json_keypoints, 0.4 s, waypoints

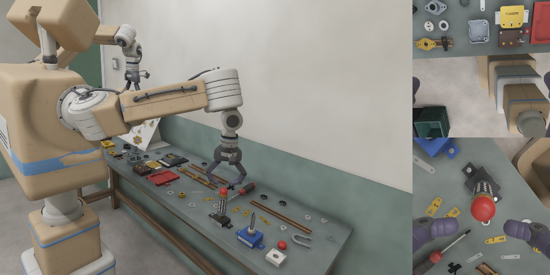R 405 -386 146, 0 -1 -100, -72 69 -1, 42, tips 0 -30 130, 0 29 131. L 400 205 326, 0 0 -100, 0 -100 0, 126, tips 0 75 146, 0 -74 147. Base. Camera -206 -851 569, 69 65 -32, 70 -71 7
{"right": {"points": [405.1, -384.6, 266.3, 427.6, -407.0, 146.6, 382.9, -364.4, 146.1], "thumb": [0.0, -29.5, 130.1], "index": [0.0, 28.8, 130.7]}, "left": {"points": [400.7, 205.0, 446.2, 400.3, 132.1, 326.1, 400.4, 278.2, 326.3], "thumb": [0.0, 74.6, 146.0], "index": [0.0, -74.0, 146.6]}, "base": [0.0, 0.0, 0.000]}

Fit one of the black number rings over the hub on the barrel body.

{"right": {"points": [409.0, -225.3, 264.6, 432.6, -245.1, 144.6, 385.6, -205.3, 144.7], "index": [0.0, 28.9, 130.6]}, "left": {"points": [400.4, 205.1, 446.3, 400.2, 132.2, 326.3, 400.3, 278.3, 326.4]}, "base": [-0.2, -0.2, 0.000]}
